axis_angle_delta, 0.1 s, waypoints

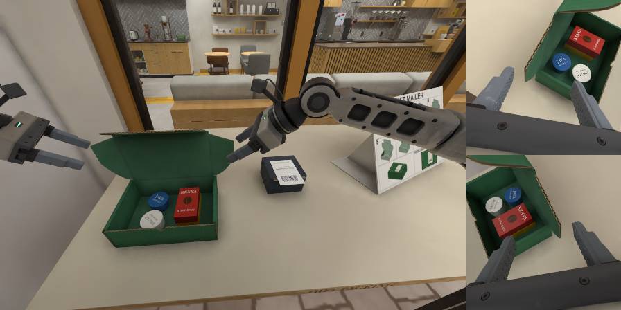R 468 -150 205, 43 59 -68, 83 -55 5, 75. L 560 217 205, 11 -72 -69, -99 -11 -5, 75. Base. Head -18 37. Camera 123 -27 454, 76 -25 -60, -31 -95 0

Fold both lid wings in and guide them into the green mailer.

right position: 1.2 1.5 -1.8; rotation: 0.61 0.44 -0.67 0.1
left position: 0.3 -2.0 -1.8; rotation: -0.38 -0.91 0.19 0.3
base: 0.0 0.0 0.0
head: 0.7 0.1
